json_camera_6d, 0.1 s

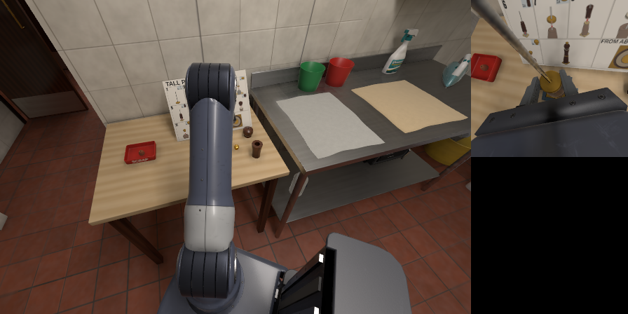R -138 -140 940, -45 5 89, 77 -48 42, 42. Camera 745, 0 -66 -75
{"arm": {"position": [-0.138, -0.140, 0.940], "rotation": [-0.445, -0.878, -0.176, 0.775, -0.476, 0.416], "gripper": 0.042}}

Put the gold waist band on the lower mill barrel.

{"arm": {"position": [-0.138, -0.139, 0.941], "rotation": [-0.445, -0.878, -0.175, 0.774, -0.476, 0.417], "gripper": 0.032}}
